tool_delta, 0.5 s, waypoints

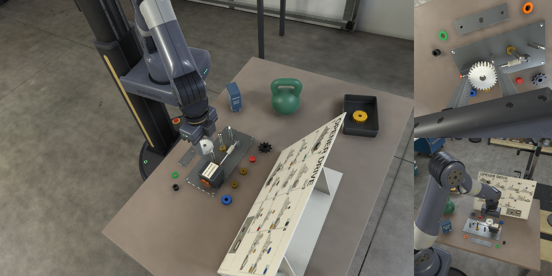R -121 680 520, -1 100 -1, 58 1 82, 47. Base. Camera 1541, -13 77 62, 99 17 0

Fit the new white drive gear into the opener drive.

R503577509499500500490 B500500500
